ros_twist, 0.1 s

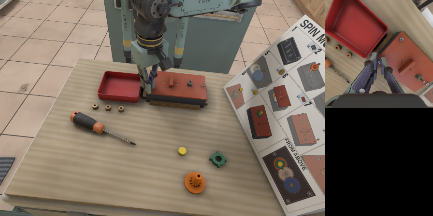R 592 63 80, 0 0 -100, -68 73 0, 8. Base. Camera 1032 135 516, -63 -3 -78, -14 99 7

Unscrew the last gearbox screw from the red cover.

twist: {linear: {x: 0.014, y: -0.006, z: 0.000}, angular: {x: -0.04, y: 0.00, z: 2.22}}
gripper: {position: 0.000}
cmd_vel: {linear: {x: 0.000, y: 0.000}, angular: {z: 0.00}}
